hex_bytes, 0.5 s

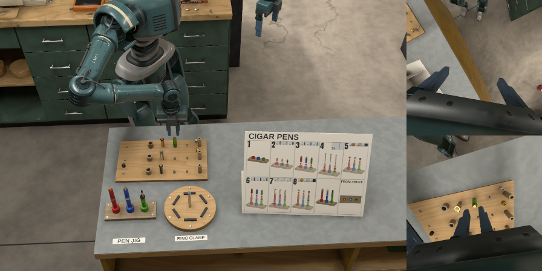R -132 1344 1253, 0 100 -1, 100 0 2, 20. L 225 1065 1538, 0 100 0, 58 0 81, 110. Base. Camera 1441, -1 74 68, 100 1 0

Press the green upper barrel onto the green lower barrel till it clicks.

81E80E854800800800D08800800800800800800000800800800
